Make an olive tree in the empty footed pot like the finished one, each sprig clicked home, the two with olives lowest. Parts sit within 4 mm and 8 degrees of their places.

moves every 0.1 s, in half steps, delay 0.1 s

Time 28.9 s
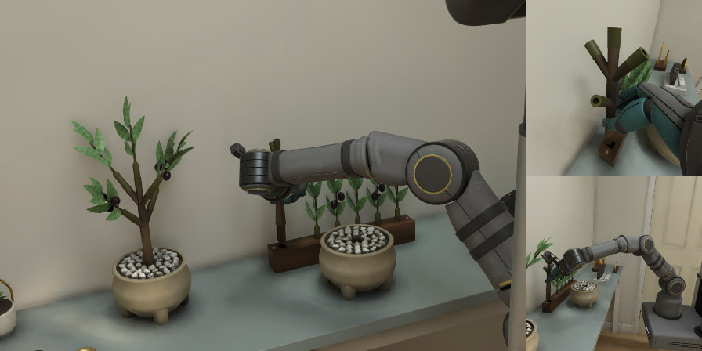C521 R498646591468571562589500546011t513528604i518550605m504553605e558605510

R531448480
R548440467
R567434453498502500500t501510497i499495498m500496499
R582428444497502497500
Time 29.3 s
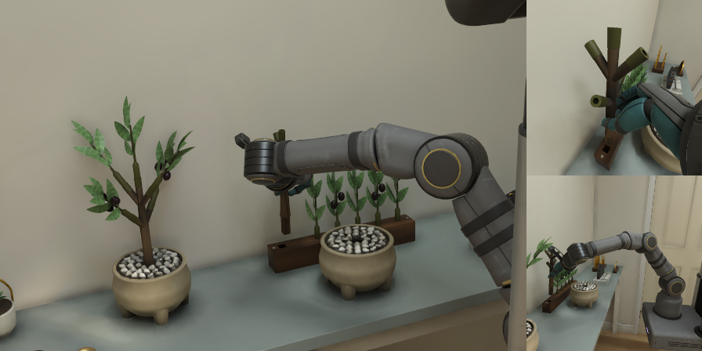C521 R501640589468571563589500546011t513528604i518550605m504553605e562601507

R594430436t501511497i499493498
R600436434495502497500t501512496m500494498
R602450434495502495500t501514495i499491497
R597468439495502495500
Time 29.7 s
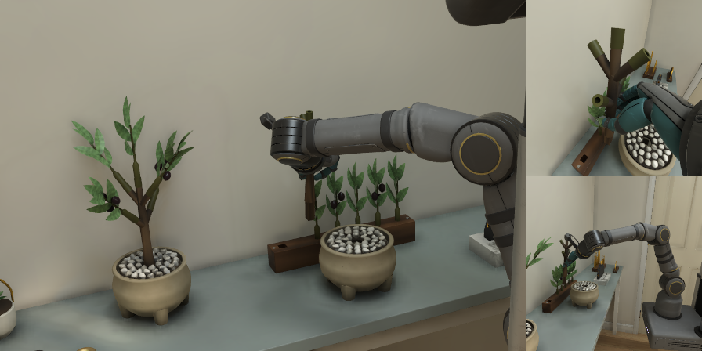C521 R514629580469572562589500546012t513528604i518551605m504553605e573591495

R585490449495502495500
R568508460t501513496
R547524473
R528534484
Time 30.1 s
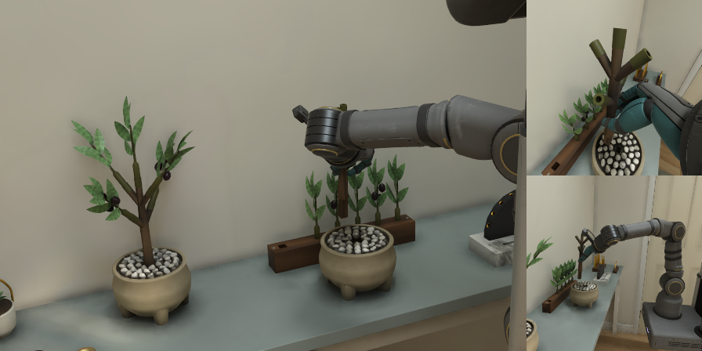C521 R528626571471574561589499545011t513528604i518551605m504552605e582587482

R514530493
Rt501510497i500494498m500496498
hold
hold
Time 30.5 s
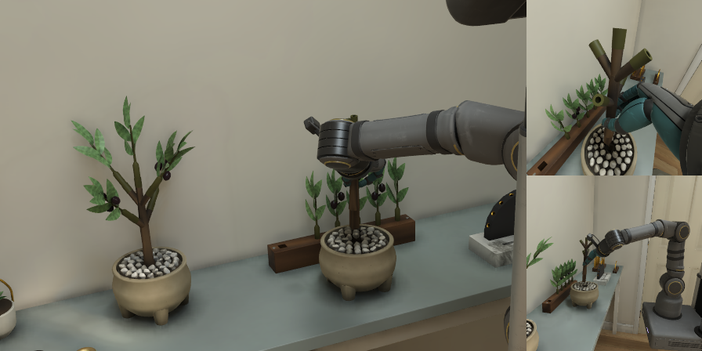C521 R532630569471574560589498545011t513528604i518551605m503552605e583586479

hold
R502516502496502499500
R503532503495502497500
R503542503
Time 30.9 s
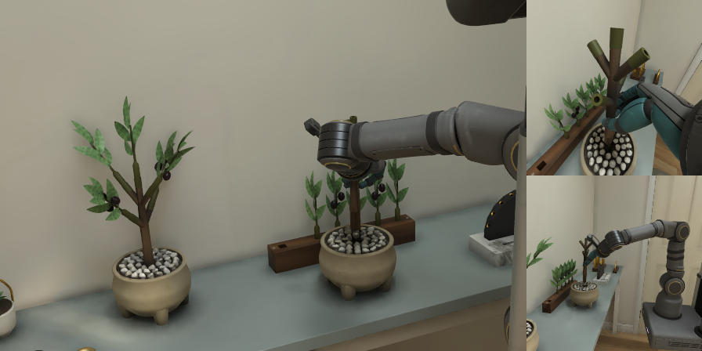C521 R532631569471575560590499545012t513528604i518551605m503552605e583587479

R502542502
R502538500
R500538500
R500540500
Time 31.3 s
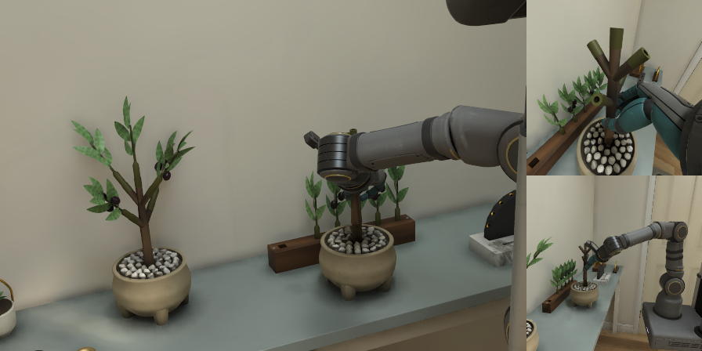C521 R532637569473576559590498544012t513528604i518551605m503552605e582587481

R500546502
R502550502
R502550502
R502536500
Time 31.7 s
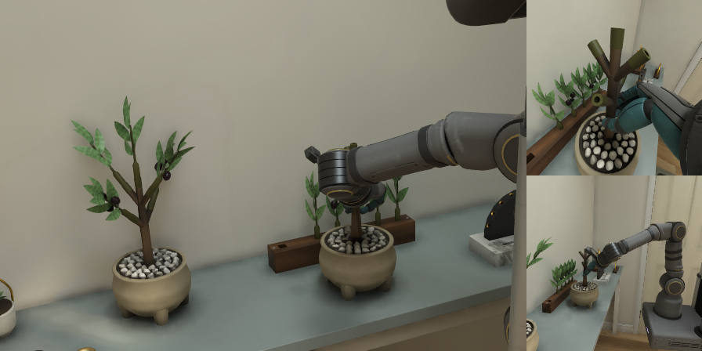C521 R532644569473576559590498544012t513528604i518551605m503553605e581587483

R500520500
hold
hold
hold
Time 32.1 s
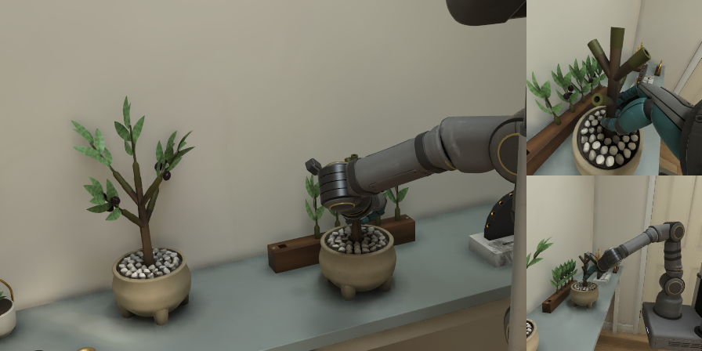C521 R532648569473576559590498544012t513528604i518551605m503552605e580587484

Rt500508498i499495499m500496499
Rt500503500i500498500m500499500
Rt500499500i500501500m500501500
Rt500499500m500501500
Rt500498500i500502500m500502500
Rt500498500i500502500m500503500
Rt500494500i500506500m500506500
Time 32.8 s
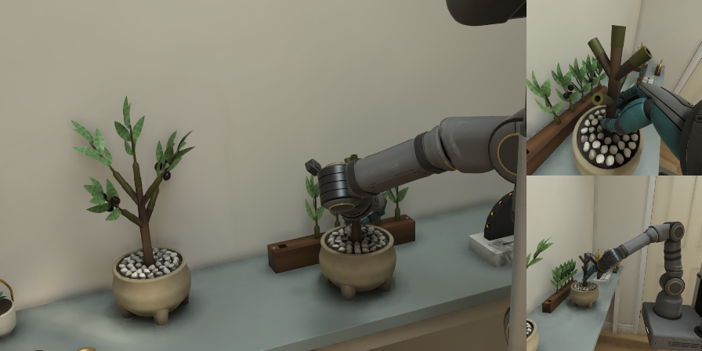C521 R532649569473576559590498544016t514526605i518553606m503555606e580587484

Rt500490500i500510500m500509500
Rt499491500m500507500
hold
hold
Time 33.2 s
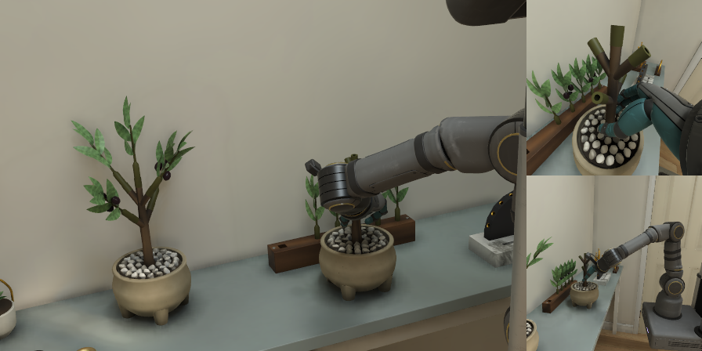C521 R532649569473576559590498544034t513516605i518563606m503563606e580587484

hold
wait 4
R509482488
R516464475498500502500t500505500i500496500m500497500
R521456468495498503500t500506500i500494500m500494500
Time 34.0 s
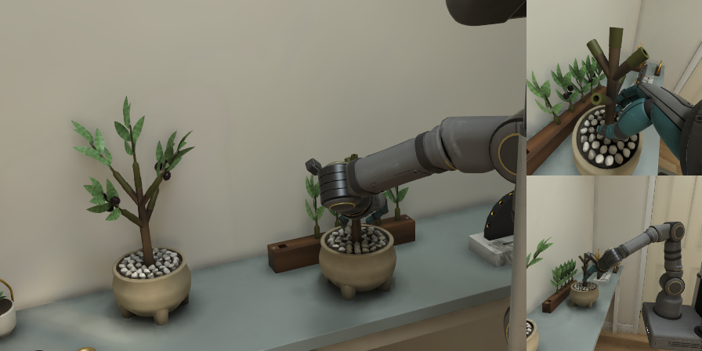C521 R532648568473576559590498544036t513515605i518563606m503564606e581587484

R525460471492498507500
R527474479487498512500t500504499m500499499
R531486488482498517500t500508498i499495499m500498499
R538496496475498523500t500501500i500499500m500498500
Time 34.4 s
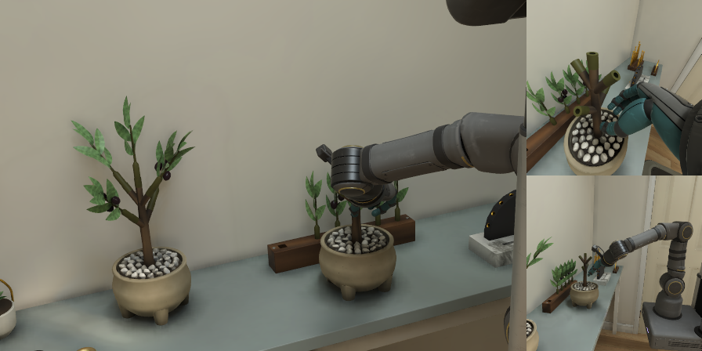C521 R536642563469578555589504545024t513522604i518558606m503559605e585586476

R541502501469496528500
R545506502466496534500
R546506504466494536500i500501500
R548506504465494537500t500499500
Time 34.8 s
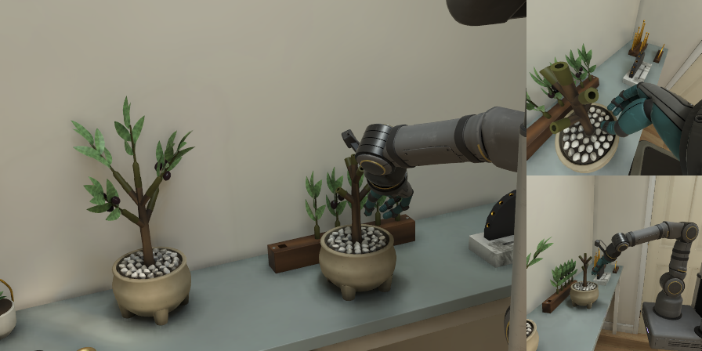C521 R542643562457580542587524544022t513522605i518557606m503557605e589586470

R552508507465492537500
R557508510470488536500
R562508517480482537500
R560506527498476530500
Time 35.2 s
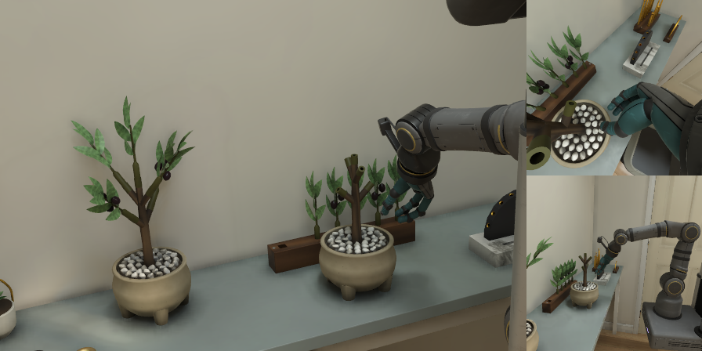C521 R549644563439575525577548541023t513522605i518557605m503557605e592587468

R554504534514472521500
R543500536530472511500
R533498536538474502500
R525496534544476497500
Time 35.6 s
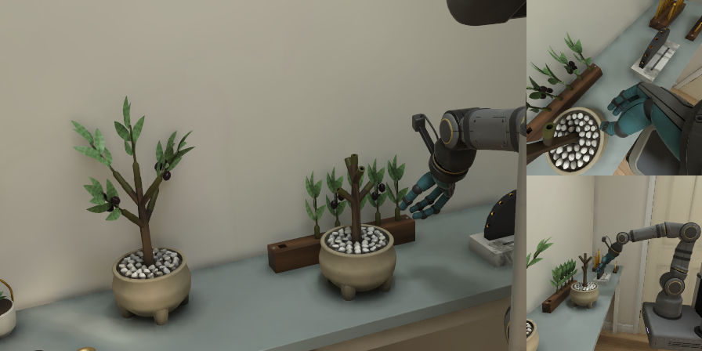C521 R557644568428566521564553555023t513522605i518557605m503557605e595587467

R519498533544478495500
R517496534546480496500
R515498534546480496500
R516502540544484495500
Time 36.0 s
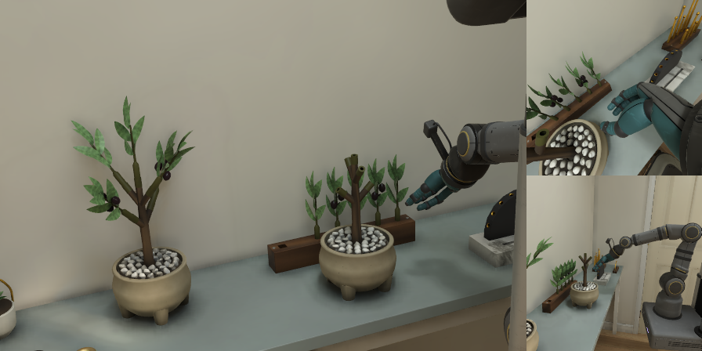C521 R560643573426562527557537573023t513522605i518557605m503557605e598588465

R518508547541488492500
R521522566536498487500
R523536583530510484500
R523554601522522482500
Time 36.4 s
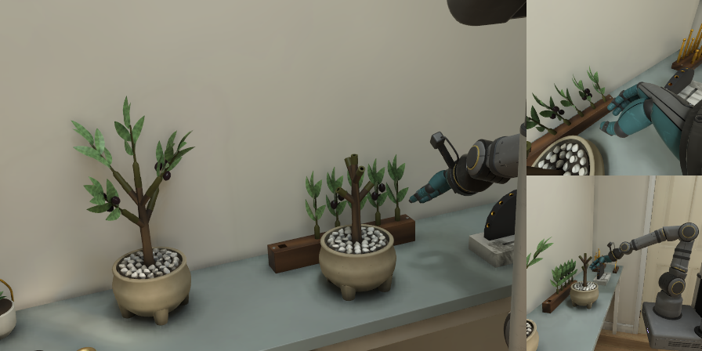C521 R563645581427558536554517582023t513522605i518557605m503557605e601588469

R521560611517530479500
R513562609514530481500e363508605
R501560600512526484500e356522598
R488556581508518490500
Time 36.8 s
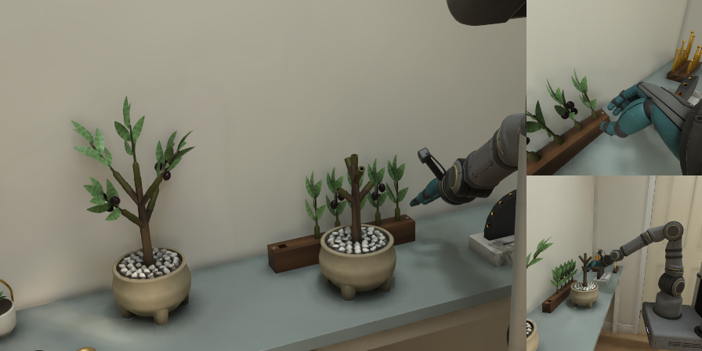C521 R566654597439561551566504575023t513522605i518557605m503557605e589587484

R481550561
R484536537
hold
hold
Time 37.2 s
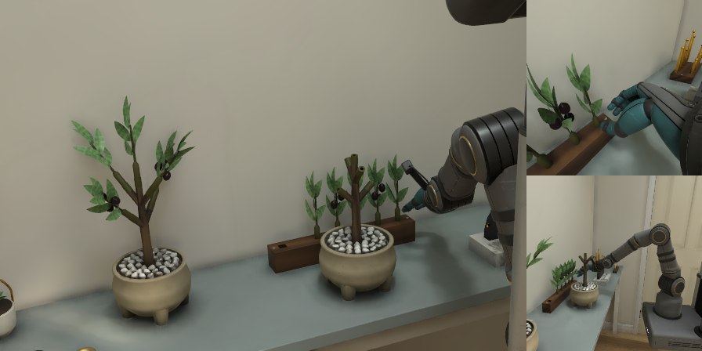C521 R564661607444562556571500571023t513522605i518557605m503557605e573591495

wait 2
R500500502
R497502503t500501500i500499500
R492510510t500505499i500497499m500498499
R484520517498500502500t500502500i500498500m500498500
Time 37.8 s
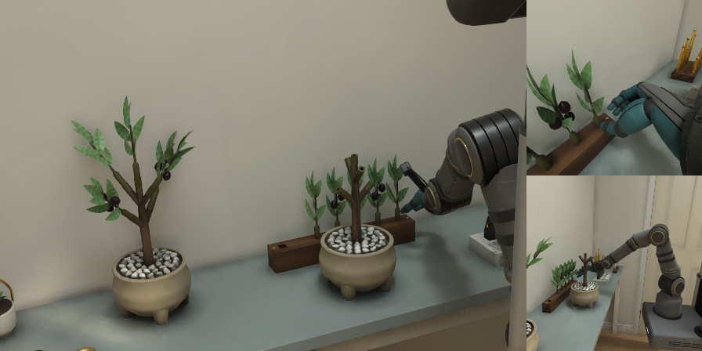C521 R564661607445562556571500571023t513522605i518557605m503557605e572592496

R478524524t500504500i500498500m500499500
R478526524t501506499i500496500m500498500
R478524524t500499500i499500500m500500501
R481524520i500501500m500501500
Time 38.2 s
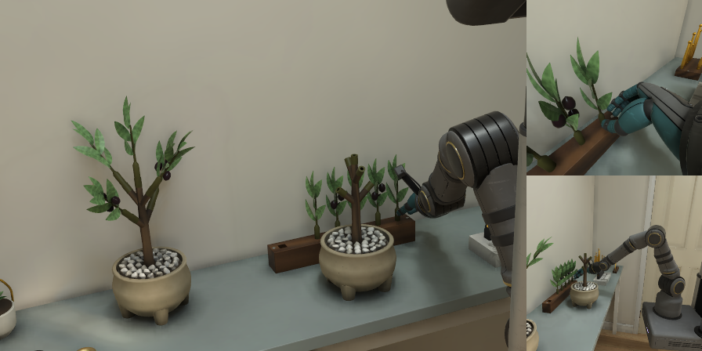C521 R561664610444562555571501571015t513526604i518554605m503555605e569594500

R486516515i500502500m500501500
hold
hold
R498504502t500503500i500498500m500498500
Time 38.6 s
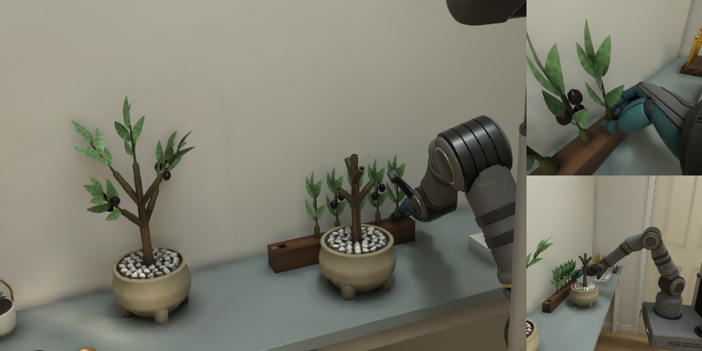C521 R558667613444562556571501570018t513524604i518555605m503555605e567596503

Rt500505500i500496500m500496500
Ri500496500
Rt500504500i500495500m500496500
Rt500504500i500495500m500496500
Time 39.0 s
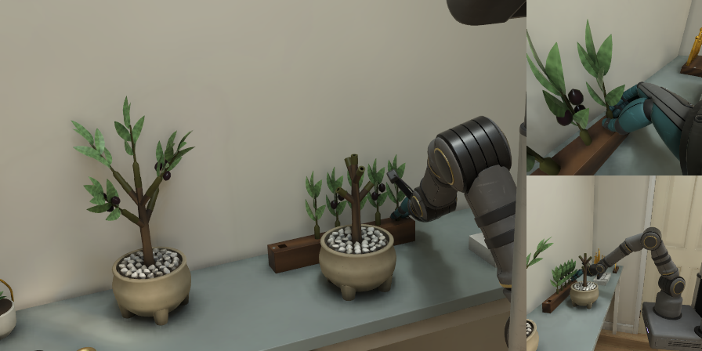C521 R558667613444562556571500570011t513528604i518551605m504552605e566596503

Rt500504500i500495500m500496500
Rt500499500i500499500m500496501
Rm500496501
Rt500505499i500496499m499500500
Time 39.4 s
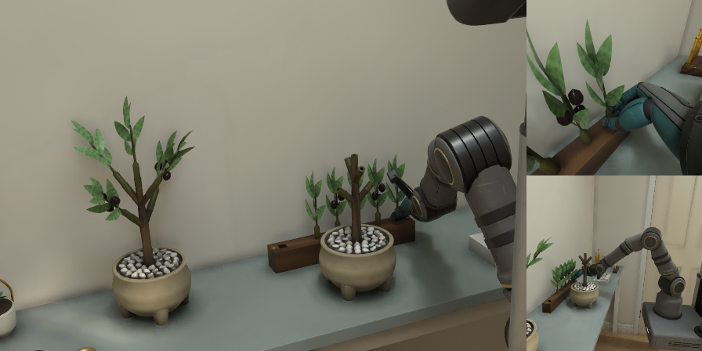C521 R558667613444561556571500570008t513528605i518548606m504549606e566596503

Rt501511497i500494498m500500499
hold
Rt501508498m500498499
Ri499495498
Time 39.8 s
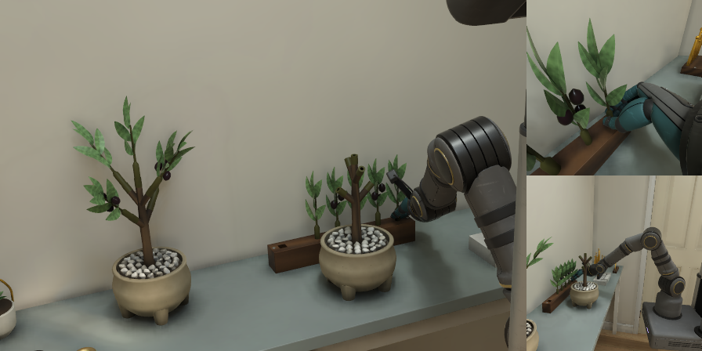C521 R558667613444562556571500571005t513530604i518547605m504550605e566596503

hold
hold
R500490500
R500480500
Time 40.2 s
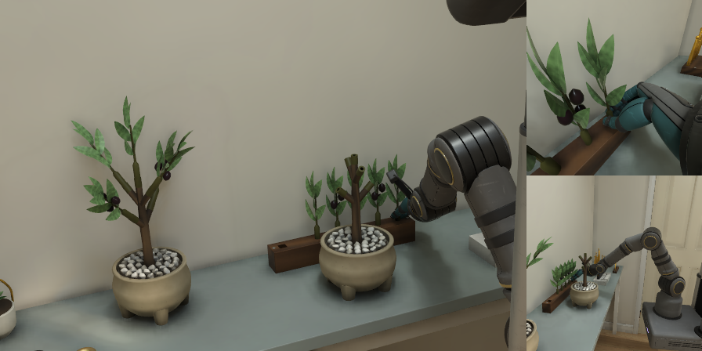C521 R558667613444562556571500571005t513531605i518547605m504549605e566596503

R500470500
R500466500t501505498i500496499m500499499
hold
R502486500
